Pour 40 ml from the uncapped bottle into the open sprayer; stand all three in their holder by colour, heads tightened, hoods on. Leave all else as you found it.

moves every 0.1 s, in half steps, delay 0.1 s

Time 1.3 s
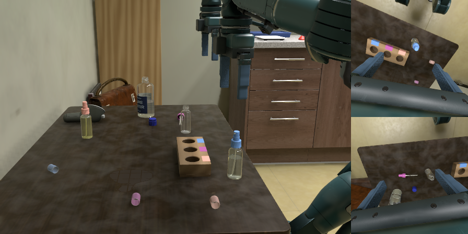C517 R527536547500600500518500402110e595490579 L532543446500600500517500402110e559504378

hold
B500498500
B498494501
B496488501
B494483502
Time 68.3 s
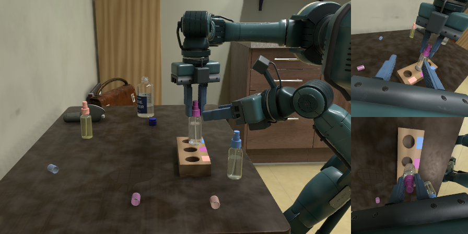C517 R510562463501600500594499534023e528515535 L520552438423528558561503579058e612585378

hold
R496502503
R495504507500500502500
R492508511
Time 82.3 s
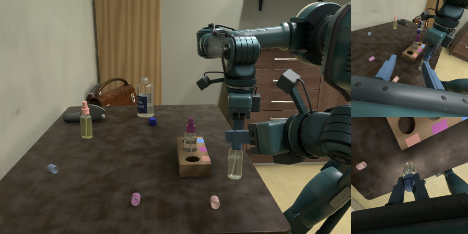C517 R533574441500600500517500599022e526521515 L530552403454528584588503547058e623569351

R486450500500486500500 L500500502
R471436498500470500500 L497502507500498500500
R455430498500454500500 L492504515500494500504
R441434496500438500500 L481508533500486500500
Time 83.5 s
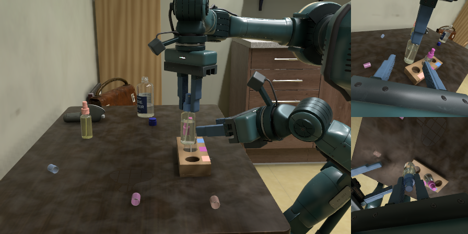C517 R505552439500600500426500567022e527509510 L516557430426526562564500577062e615581369

R498502498 L497502507
L500500500
hold
hold
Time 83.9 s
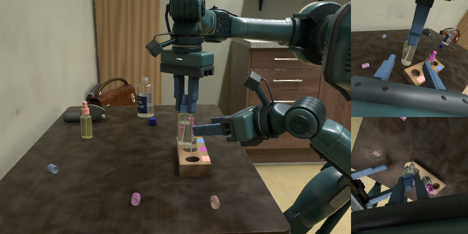C517 R504553439500600500423500564022e527509509 L515558432424526559561500579062e614583372

hold
hold
hold
hold
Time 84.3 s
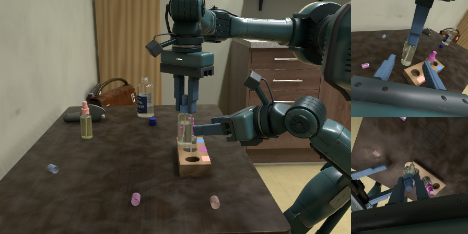C517 R504553439500600500423500564022e527509509 L515558432424526559561500579062e614583372

hold
hold
L495502505
L487504510
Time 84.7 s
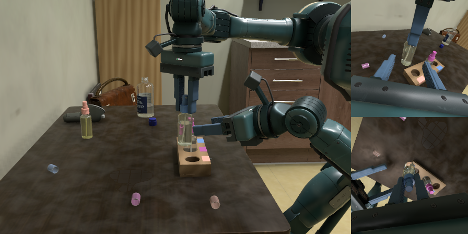C517 R504553439500600500423500564022e527509509 L515558432424526559561500579062e614583372

L478506515
L470508518
L467510523502500500500
L465510525
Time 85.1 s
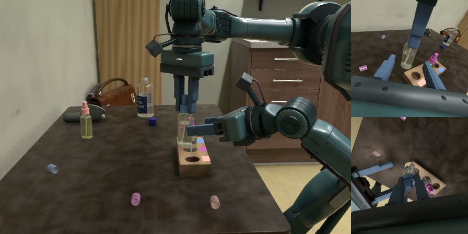C517 R504553439500600500423500564022e527509509 L510559435424526559561500579062e609584376

L469510525
L475508520
L482506515
L487504510
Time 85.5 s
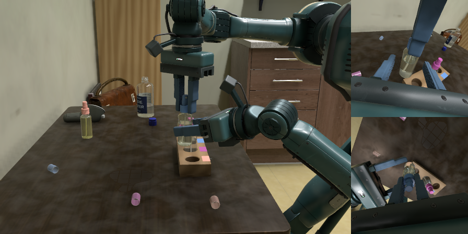C517 R504553439500600500423500564022e527509509 L504561440424526559561499579062e605584381

L493502505
hold
hold
L500500500500500500460
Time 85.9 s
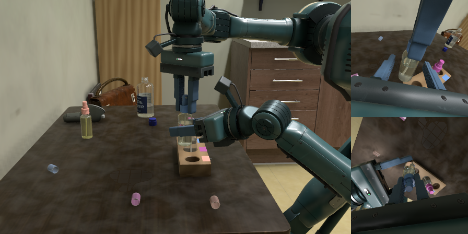C517 R504553439500600500423500564022e527509509 L502561441424526559561499579062e604584381

hold
hold
hold
hold
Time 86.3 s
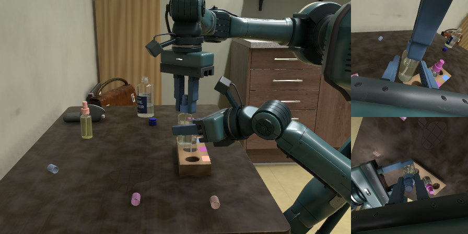C517 R504553439500600500423500564022e527509509 L502561441424526559561499579039e604584381

L502500500
hold
hold
R498500500
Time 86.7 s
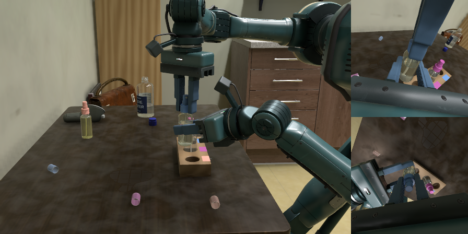C517 R504553439501600500423500564022e527509509 L502561441424526559561499579031e604584381

hold
hold
R498500500498516502500
R498500500498538502500
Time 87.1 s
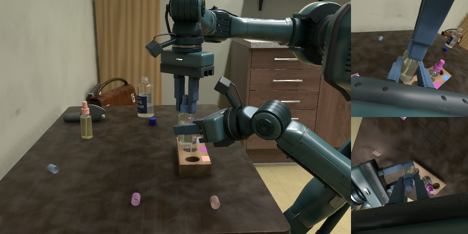C517 R504553439501600500423501564022e527509509 L502561441424526559561499579031e604584381

R498500500498566502500
R498500500498588500500
R498500500498600500500e501494504
R498500500500604500500
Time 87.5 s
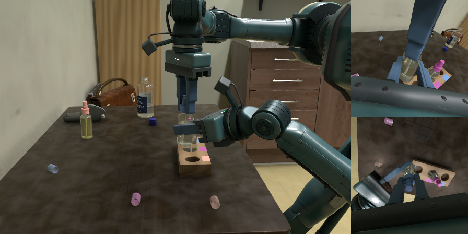C517 R504553439501600500464501593022e527509510 L502561441424526559561499579031e604584381

R498500500500606500500
R498500502498608500500
R498500502498608500500
R498500502498608500500e498496500
